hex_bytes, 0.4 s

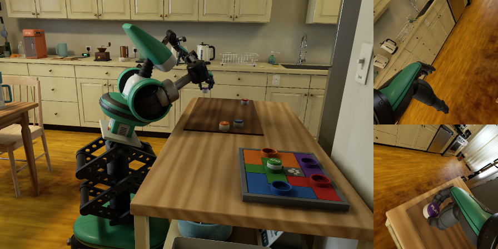R 125 343 1767, 2 100 -1, 94 -1 35, 37, tips 16 19 124, 24 72 126, 6 71 125, -10 40 60, -21 39 54. L -23 227 2046, 0 100 0, -66 0 -75, 96, tips 15 12 123, 21 -106 124, 4 -106 125, -12 -107 122, -28 -104 102. Base. Camera 1284, 1 32 95, 100 -2 0

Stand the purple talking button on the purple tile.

39E7BC76E7F380292AC3D7F882B7E87FE7E77F47FF7DD7F37F58147DA7FA8117DA800800800800800800000800800800800800800800800800800800800800800800800800800
